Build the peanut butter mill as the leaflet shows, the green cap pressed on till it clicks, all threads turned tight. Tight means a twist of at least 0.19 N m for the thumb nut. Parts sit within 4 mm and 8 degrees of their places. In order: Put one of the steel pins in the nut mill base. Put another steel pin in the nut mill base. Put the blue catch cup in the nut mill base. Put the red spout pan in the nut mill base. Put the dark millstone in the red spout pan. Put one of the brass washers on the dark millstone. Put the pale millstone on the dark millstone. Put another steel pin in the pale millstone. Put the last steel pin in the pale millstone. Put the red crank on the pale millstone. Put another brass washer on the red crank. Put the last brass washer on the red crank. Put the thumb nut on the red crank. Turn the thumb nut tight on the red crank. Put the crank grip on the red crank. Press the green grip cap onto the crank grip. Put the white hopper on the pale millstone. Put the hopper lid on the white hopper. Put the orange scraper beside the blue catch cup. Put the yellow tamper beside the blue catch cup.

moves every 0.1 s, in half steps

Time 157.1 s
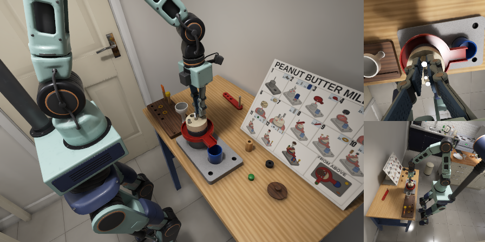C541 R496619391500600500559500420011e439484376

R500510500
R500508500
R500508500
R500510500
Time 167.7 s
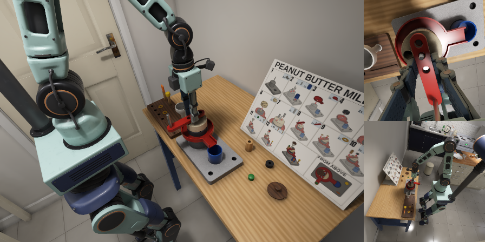C541 R488619387500600500551500414028e434481373

R500508500
R500508500
R500510500
R500510500498500499500
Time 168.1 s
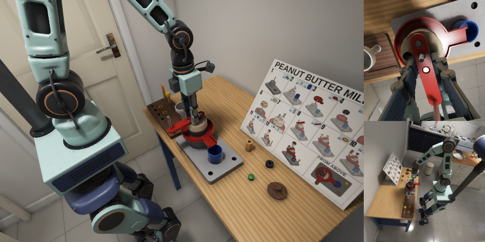C541 R488621387500600500551500414028e435482373

R500508500
hold
hold
R500500500
hold
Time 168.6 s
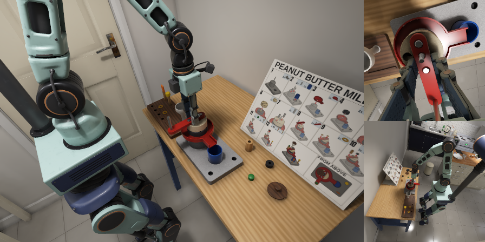C541 R488621387501600500551499414028e436482374

hold
hold
R500500500500500500510
R500500500500500500508
hold
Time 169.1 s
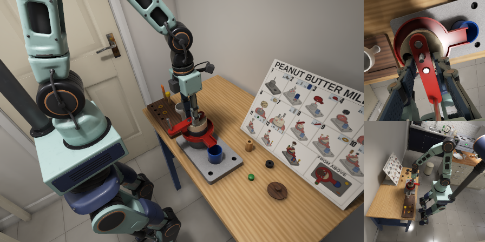C541 R488621387501600500551499414036e436482374

hold
R500494500
R500482500
R500464500
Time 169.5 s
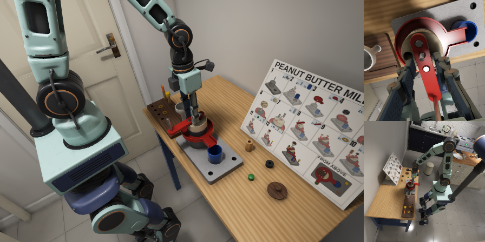C541 R488619387501600500551499414036e434481373

R500442500
R500432500
R500444500
R500468500
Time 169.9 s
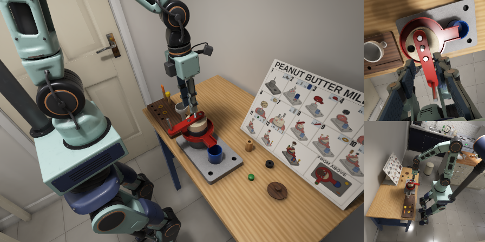C541 R488606387501600500551499414036e425479369

hold
R500502500
hold
hold
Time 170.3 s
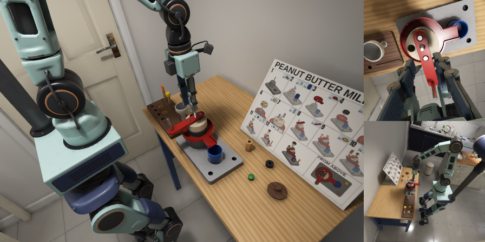C541 R488606387501600500551499414036e424478369

hold
B499499500
B493494500
B483487500
R500500496 B473480500
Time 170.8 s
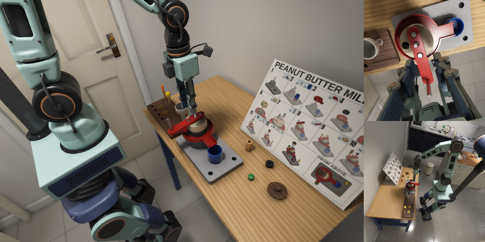C541 R487606381501600499551499414036e423478365

B466473500
B462469500
B459468499
B460469499
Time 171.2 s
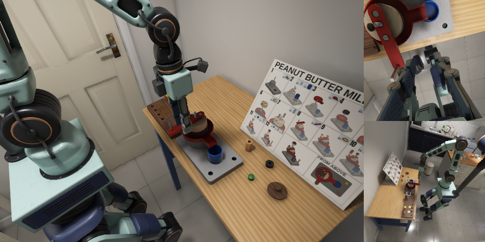C541 R482606360501600500551499414036e418478345

B463471500
B469475500
B476481500
B484488500
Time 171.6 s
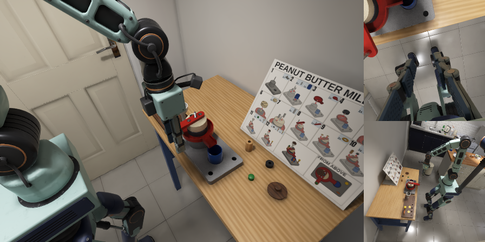C541 R477606344501600500551500414036e414478328

hold
hold
hold
hold
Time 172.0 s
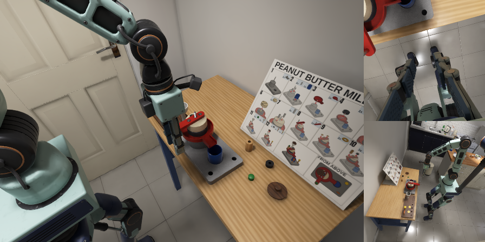C541 R477606344501600500551499414036e413478326

hold
hold
R500498500500500500495
R500486500499496502500
R500470504498490504500
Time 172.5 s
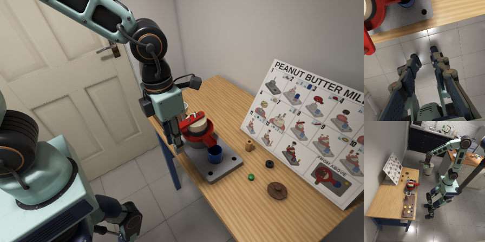C541 R477605344500600499552499414031e413478326

R496448516495482506500
R491432531492476512500
R484446554490470515500
R480470575488464514500
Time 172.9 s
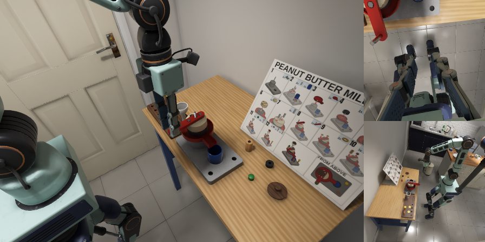C541 R475593351494600494566499424031e410478326

R477496585486462515500
R475514584484462514500
R476528578485462512500
R478532574483462512500
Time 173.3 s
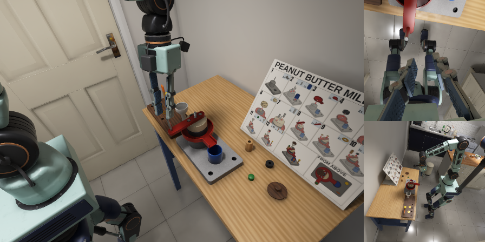C541 R470595368488597479584499446031e419481337

R480534571482460509500
R482536567483460507500
R481538564483460507500
R483540561481462506500
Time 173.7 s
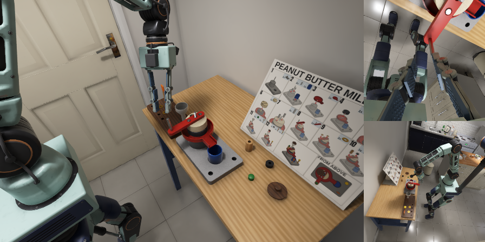C541 R466602383491592462597499474031e428489352

R483540561480462503500
R485540560481462502500
R485540560481460502500
R485542560480462499500
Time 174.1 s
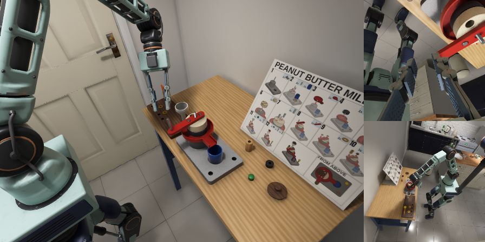C541 R462611396502585447600500503031e431500369

R485542562481460497500
R483542561482460495500
R484542559480462495500
R486542563481462493500
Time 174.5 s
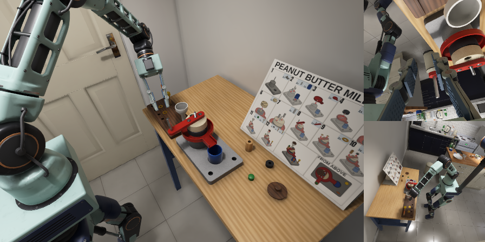C541 R458620409521576438595500532031e427514385

R484544566482460491500
R484546568483460489500
R483548570483460489500
R484550572486460488500
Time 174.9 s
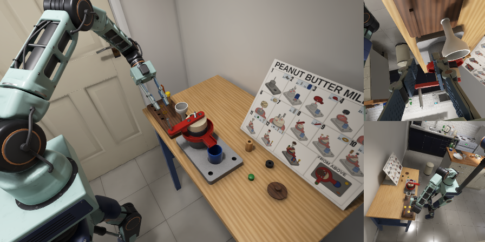C541 R455630424544564438582500558031e418531399

R482556576487460487500
R483560574487462487500
R486560563490468488500
R491554545494476490500
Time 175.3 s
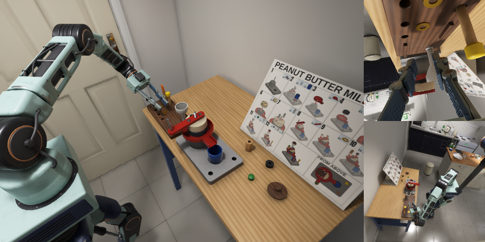C541 R451643439565553446564500577031e406551408

R495540527496484494500
R499528511499490497500
R501514503
hold
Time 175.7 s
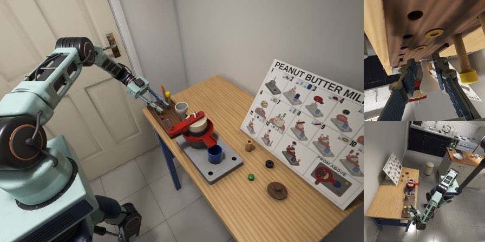C541 R450649443571550451557500582031e402559409

hold
hold
R501508498
R501518498
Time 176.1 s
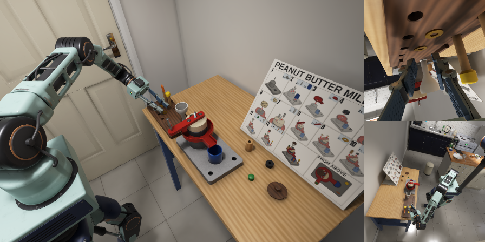C541 R450650443571550451557499582031e403559409

R500520500
R500516500
R500508500
hold
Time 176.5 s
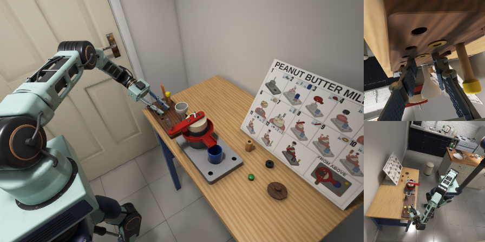C541 R450653443571550451557500582031e402562409

hold
R500502500500500500488
hold
hold
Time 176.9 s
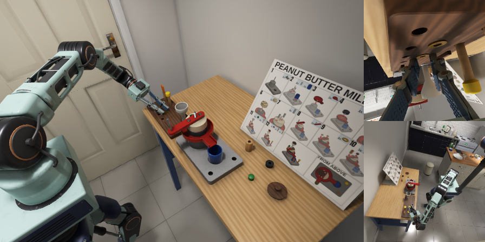C541 R450653443571550451557500582022e402562409

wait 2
R500498500
R500494500
R500488500
R502490501
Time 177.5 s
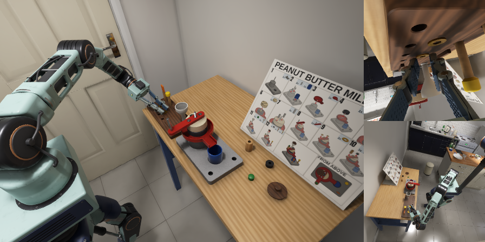C541 R450651443571550451557500582022e402561409

hold
R500500500
hold
hold
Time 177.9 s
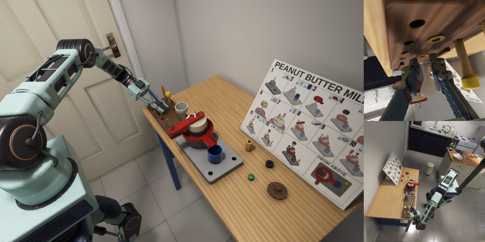C541 R450651443571550451557500582022e402560409

R500488500
R500476496500502500500
R503468477500508500500
R507470459500512500500
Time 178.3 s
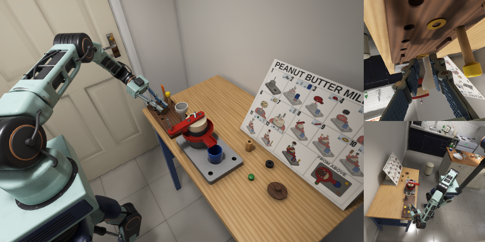C541 R450646440570550449560499580022e403556409

R512486437500516500500
R514504424498520499500
R512518432498518499500
R508522448500512500500
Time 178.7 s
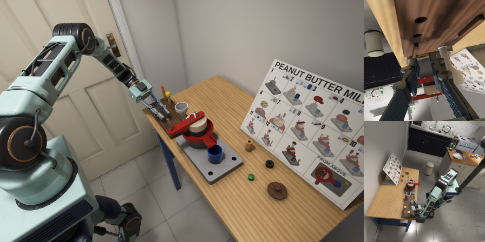C541 R453647425563550440569499572022e408548407

R504522471500506500500
R501518489
R501512498
hold
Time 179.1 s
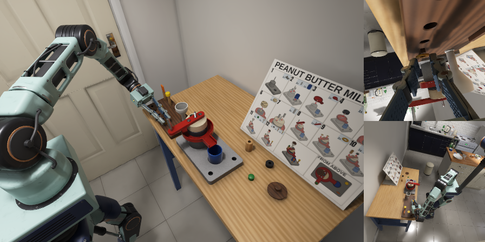C541 R454651423562550439570499571022e409550407

hold
hold
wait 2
R501500503
hold
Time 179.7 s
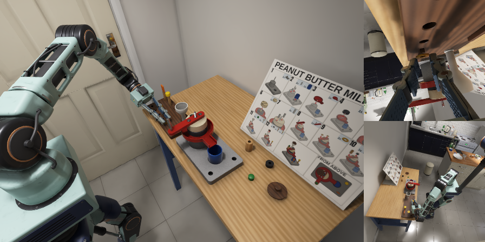C541 R454650423562550439570499571022e409550407

hold
hold
R500500500500500500510
hold
hold
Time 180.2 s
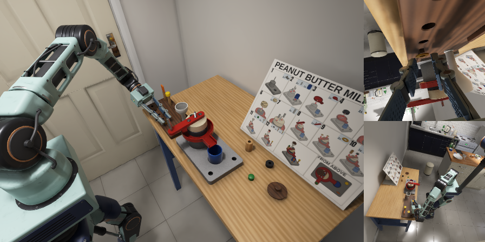C541 R454650423562550439570499571032e409550407

hold
R500494500
R500486500503502504500
R500482500510502512500
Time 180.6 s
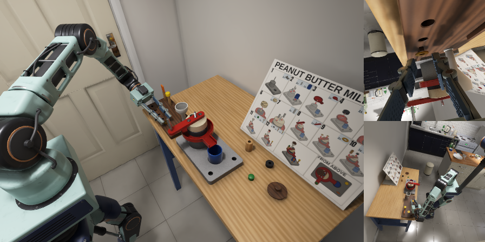C541 R454649423561551439571499571032e410548407

R500484500522502522500
R499486497533502532503
R502486496539502538503e567392438
R504486497542504541500
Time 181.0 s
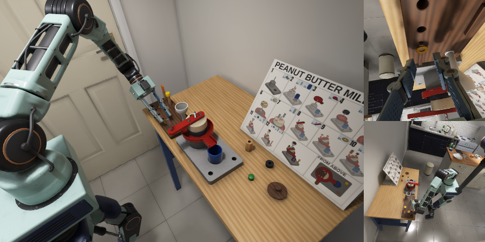C541 R454646423547574453571499570035e420528398

R504488497542504541500
R502490496542504541500
R503490495542504541500
R507494495539504538500
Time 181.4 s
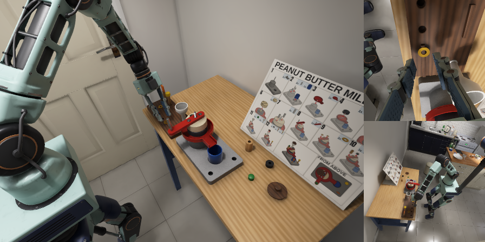C541 R455644422520596479573500568035e435511379

R507500495535502533500
R504506497526502524500
R503506499517502515500
R500506500509500509500
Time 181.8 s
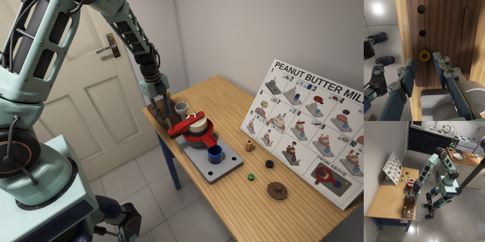C541 R456644421502600499574499567035e446507366

hold
hold
hold
R502516501
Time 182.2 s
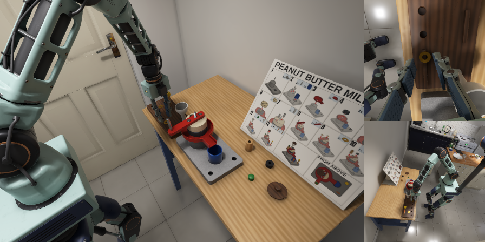C541 R456644421500600500574500568035e447508365

R503532499500502500500
R503532499
R502524501
R500512500
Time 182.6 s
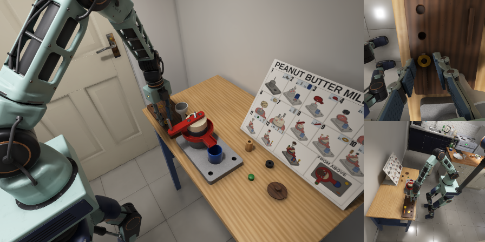C541 R456650421500600500574500567035e449511368

hold
hold
R500500500500500500484
hold
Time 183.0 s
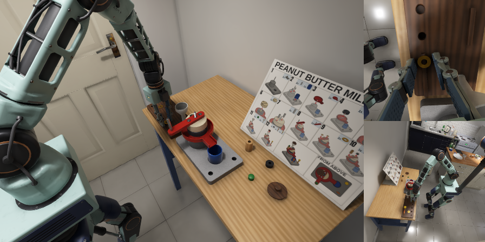C541 R456651421500600500574500567028e449512368

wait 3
R500500500500500500496
hold
hold
R500484500500502500500
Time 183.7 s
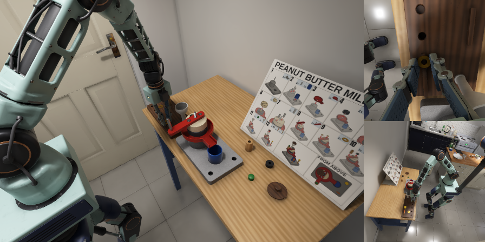C541 R456651421500600500574500567022e449512368

R501466498500508500500
R504438488502522501500
R505414478502534501500
R507402463503544499500
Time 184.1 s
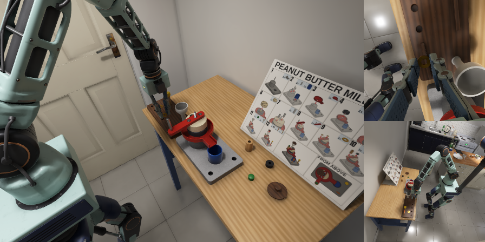C541 R457635418501600502586499551022e444503361

R511406447503550499500
R516414437503556499500
R518420429502558501500
R519426422502558501500
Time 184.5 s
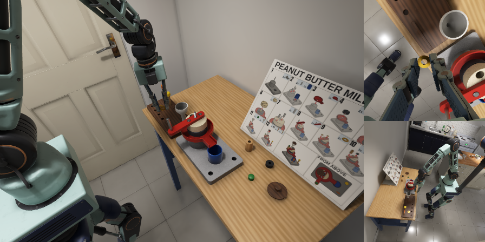C541 R460617404502600504599497512022e432488345

R522430417503558499500
R523434415501554498500
R522436417499550497500
R520446425499540497500
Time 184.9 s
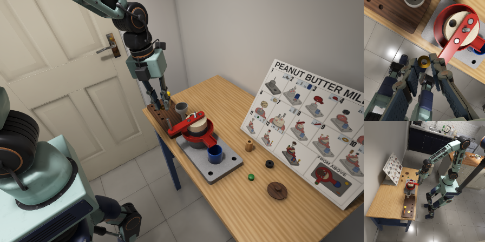C541 R465603386506600505596495473022e417480332

R516460437500530500500
R513478457500518500500
R508492475498510499500
R504500488
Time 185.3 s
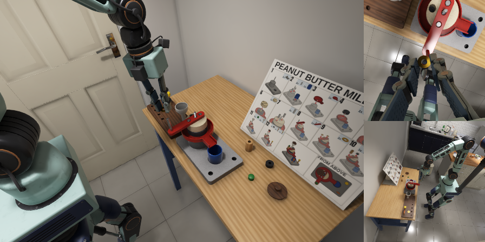C541 R468598377507600504592495461022e409478327

hold
hold
hold
R503506495499500502500
R504516488
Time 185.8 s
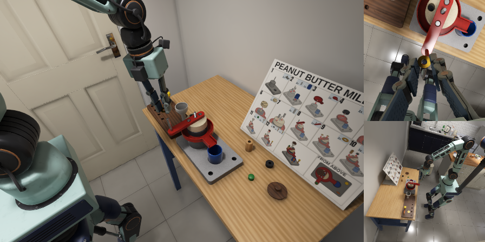C541 R468599377507600503592495461022e410478327

R504524488499500502500
R502528492
R502522496
R501514498
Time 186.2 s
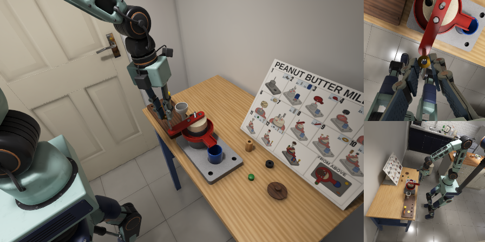C541 R468604375506600503592496461022e413479328

R500506500
hold
R500500500
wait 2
R502504501
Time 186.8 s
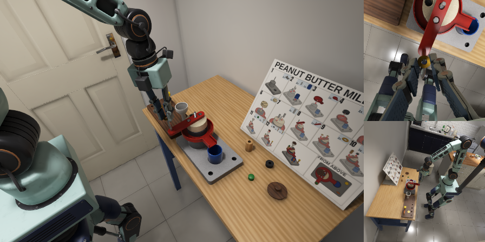C541 R468605375506600503592496461022e414479329

R504508502
R504508502
R501508503
R502508501
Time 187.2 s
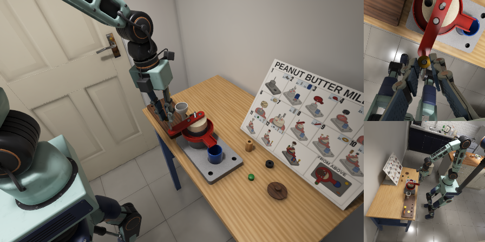C541 R469607375506600503592496461022e416479329

R502508501500500500500
R502500501
hold
hold
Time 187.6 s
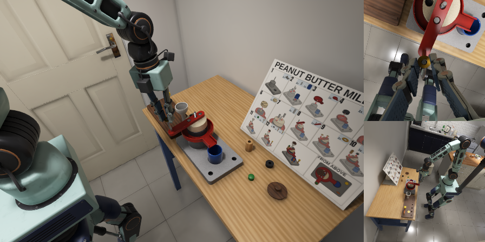C541 R469607375505600503592496461022e416479329

R502500501
hold
hold
R502494501
R502490501
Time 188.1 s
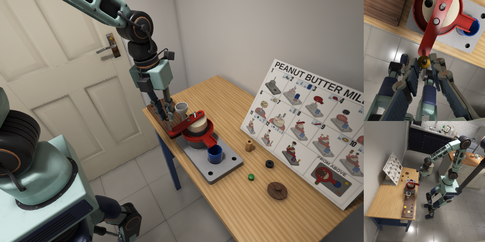C541 R469606375506600503592496461022e415479329

R500488500
R497486501
R496480503
R496474507
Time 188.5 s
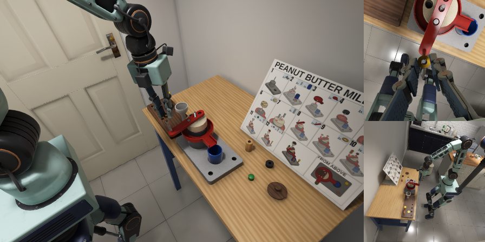C541 R469602376506600503592496461022e413479328

R497472510
R497474510
R497484505
R499494502
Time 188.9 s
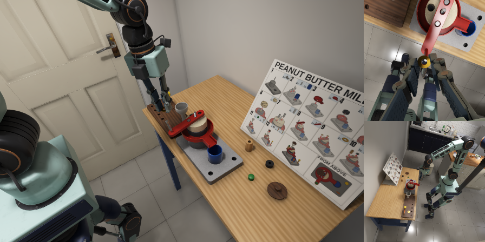C541 R468598377506600503592496461022e410478328

hold
hold
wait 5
R498490499501500498500
R496482498502500496500
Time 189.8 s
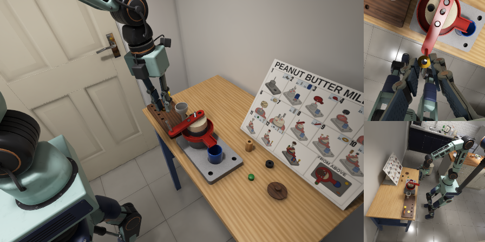C541 R468597377506600503592495461022e409478327

R492494494505500494500
R488512492506500492500
R492520494506500492500
R495520497504500493500
